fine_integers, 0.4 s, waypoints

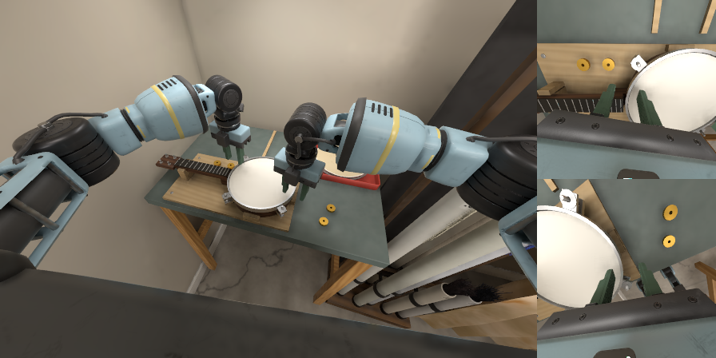R 487 -16 88, 0 0 -100, -39 -92 0, 42. L 601 184 89, -1 0 -100, -36 -93 0, 39. Base. Camera 163 11 503, 65 9 -75, 14 -99 0
48722,-1620,8835,-30749,6320,13,4219,60051,18358,8856,-30868,5766,144,3887,0,0,0

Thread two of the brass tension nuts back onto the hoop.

46521,-9711,8663,-31053,-5109,-27,4452,63324,25280,9098,-30071,-8901,33,4452,-6,1,0
